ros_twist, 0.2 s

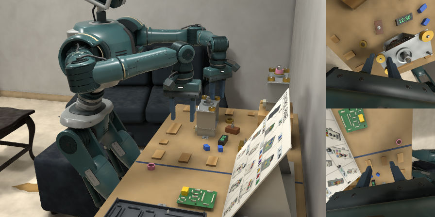R 431 -311 188, 0 0 -100, -100 1 0, 51. L 490 40 141, 0 0 -100, -68 -73 0, 35. Base. Camera 686 -1379 649, -27 89 -37, 96 28 -3

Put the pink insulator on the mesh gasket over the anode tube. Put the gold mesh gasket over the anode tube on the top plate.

right_twist: {linear: {x: -0.086, y: -0.027, z: -0.101}, angular: {x: 0.00, y: 0.00, z: 0.45}}
right_gripper: {position: 0.051}
left_twist: {linear: {x: 0.004, y: 0.004, z: 0.087}, angular: {x: 0.00, y: 0.00, z: 0.26}}
left_gripper: {position: 0.035}
cmd_vel: {linear: {x: 0.000, y: 0.000}, angular: {z: 0.00}}
